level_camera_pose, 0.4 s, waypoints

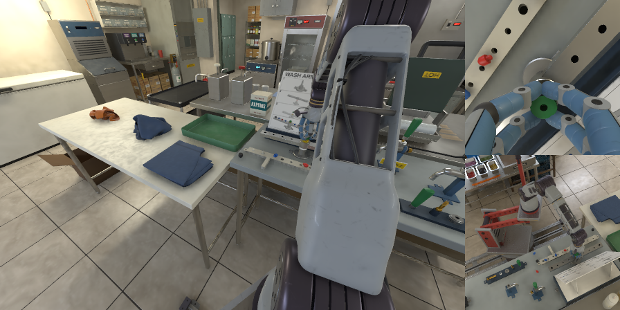R 347 400 679, 1 100 1, -21 -1 98, 0, tips 19 -6 146, 18 6 145, -18 10 146, -18 -10 146. Base. Head -31 37. Camera 1388, 0 60 80, 100 0 0
R587600420501600501479499598000t500500500i500500500m500500500r500500500 B500500500 E500500

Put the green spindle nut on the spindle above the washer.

R586600420501600502565499576000t500501500i500498499m500498499r500502500
